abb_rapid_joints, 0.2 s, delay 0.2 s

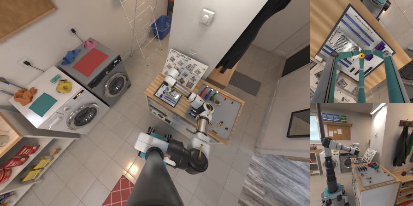R joints 69 11 -75 92 69 -101 -13, 561 70 80, 0 0 -100, 2 100 -1, 13, tips 0 -12 199, 12 6 199, -12 8 198. Torso joints 423. Base. Camera 37 16 1063, 33 14 -93, 37 -93 0
MoveAbsJ [68.8,11.1,-75.1,92.4,68.7,-101.1,-12.6], vmax, fine, tool0;
g_MoveTo 13.4;
Set_thumb [0.0,-11.9,199.1];
Set_index [11.6,6.3,198.8];
Set_middle [-11.8,7.8,198.4];
Set_torso [423.3];
Set_base [0.0,0.0,0.0];

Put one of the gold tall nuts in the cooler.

MoveAbsJ [68.1,11.0,-73.8,92.8,67.6,-101.8,41.3], vmax, fine, tool0;
g_MoveTo 0.0;
Set_thumb [-1.0,-0.9,195.2];
Set_index [-7.4,4.1,192.8];
Set_middle [9.3,-7.3,188.4];
Set_base [0.0,0.1,0.0];
